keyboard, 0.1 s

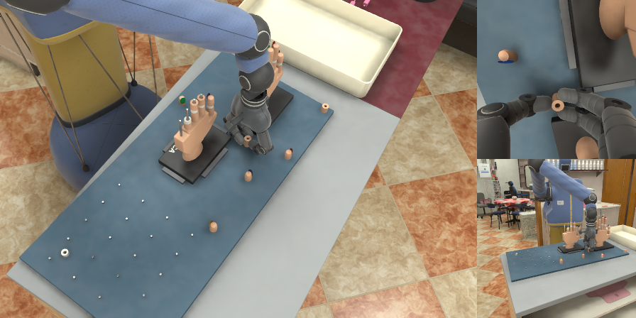R 87 1075 703, 0 100 -1, -66 1 75, 7, tips 0 -17 159, 15 11 160, -15 13 160. Camera 1101, 5 85 52, 100 -6 0

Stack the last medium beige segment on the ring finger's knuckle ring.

> r9 s2 x4
